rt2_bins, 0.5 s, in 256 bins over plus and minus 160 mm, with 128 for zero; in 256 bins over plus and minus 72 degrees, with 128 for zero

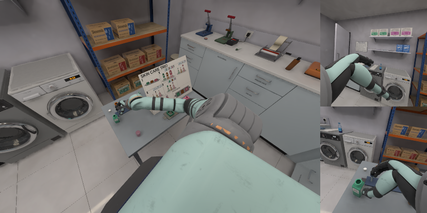R 511 -189 94, 23 54 -81, 92 -39 1, 45, tips 13 10 104, 20 68 105, 5 68 106. L 285 453 470, 65 -61 -46, -76 -51 -40, 81, tips 13 10 103, 18 -89 104, 3 -89 105. Base. Head -49 51. Camera 45 -56 655, 41 -47 -78, -75 -66 1

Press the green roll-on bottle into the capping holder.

0 135 146 102 128 128 128 129 128 132 128 128 126 128 128 126 127 128 128 128 128 128 128 0 128 128 128 128 128 128 128 128 128 128 128 128 128 128
